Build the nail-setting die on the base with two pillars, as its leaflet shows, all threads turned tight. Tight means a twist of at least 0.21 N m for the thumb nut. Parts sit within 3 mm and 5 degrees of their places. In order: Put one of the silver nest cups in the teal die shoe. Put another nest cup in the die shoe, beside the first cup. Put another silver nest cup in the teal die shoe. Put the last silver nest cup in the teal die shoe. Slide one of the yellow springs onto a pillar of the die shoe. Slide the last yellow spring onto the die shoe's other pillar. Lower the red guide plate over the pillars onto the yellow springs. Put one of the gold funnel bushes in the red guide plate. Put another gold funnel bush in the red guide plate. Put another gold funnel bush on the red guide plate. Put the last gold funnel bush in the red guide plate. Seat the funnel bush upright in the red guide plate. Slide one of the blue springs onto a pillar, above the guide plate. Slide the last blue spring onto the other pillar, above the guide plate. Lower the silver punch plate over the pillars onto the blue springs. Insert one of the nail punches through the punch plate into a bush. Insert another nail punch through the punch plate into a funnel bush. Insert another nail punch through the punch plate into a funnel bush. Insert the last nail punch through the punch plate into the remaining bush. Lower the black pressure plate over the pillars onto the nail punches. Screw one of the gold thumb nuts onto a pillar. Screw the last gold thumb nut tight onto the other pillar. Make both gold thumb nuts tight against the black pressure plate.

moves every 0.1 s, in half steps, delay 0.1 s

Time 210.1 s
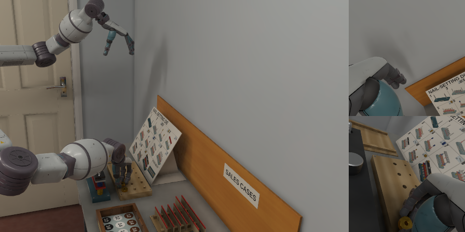C520 R447713599499600500535501593023t521535654i534578655m509578654e385634479 L429578703500600499411499455119t522514652i530370654m506370654e320590727

Rt502518495i499493497m499494497
Rt502525493i498489497m499490496
R500494500t502523493
R500480500500498500500i498488497m500490496
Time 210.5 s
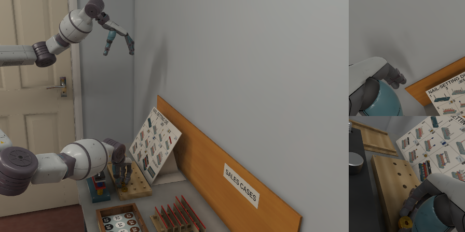C520 R447713599499600500535501593020t522537653i534578654m509577654e385634479 L429578703500600499411499455119t522514652i530370654m506370654e320590727

R496454505500492500500
R485424513500482500500
R468408523500472500500
R451412535500466500500
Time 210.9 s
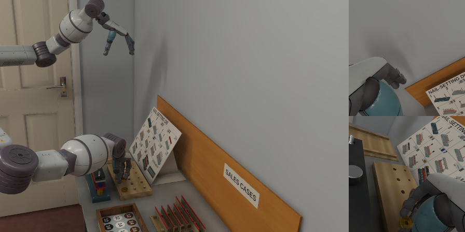C520 R446705600499600500530500595019t521538653i534578655m509577654e386631478 L429578703500600499411499455119t522514652i530370654m506370654e320590727

R438426544498462501500
R430440550498460501500e521488526
R428452554500458503500e522492534
R425462554501458502500e521500539
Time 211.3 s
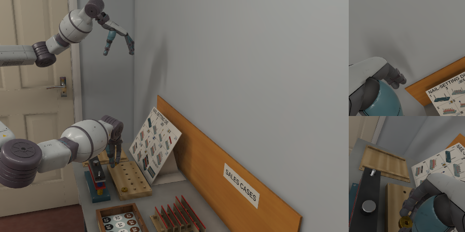C520 R435690608500600499506501600019t521538653i534578655m509577654e389627481 L429578703500600499411499455119t522514652i530370654m506370654e320590727

R420472557500458503500e520508545
R413478560500460503500e522512551
R420482560500466503500
R429490551500474500500
